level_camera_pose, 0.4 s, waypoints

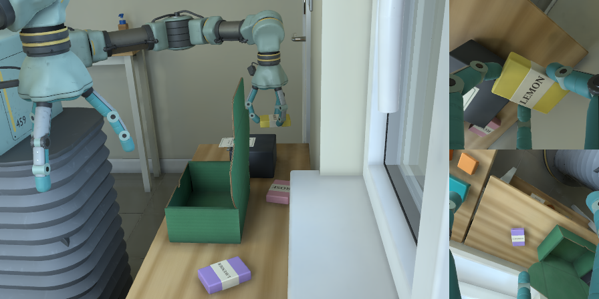R -239 256 607, 0 100 0, 14 0 99, 142, tips 0 -82 147, 71 41 147, -71 41 147. L 98 430 1193, 1 100 0, 53 0 85, 58, tips 0 37 146, 31 -18 146, -33 -19 146. Base. Camera 1319, -3 40 92, 100 7 0
R440564402500600500514500599142t500500500i500500500m500500500 L524607548501600500553500585058t500500500i500500500m500500500 B500500500

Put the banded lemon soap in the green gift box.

L490595520500600500557500582043t500490497i488506496m512509496
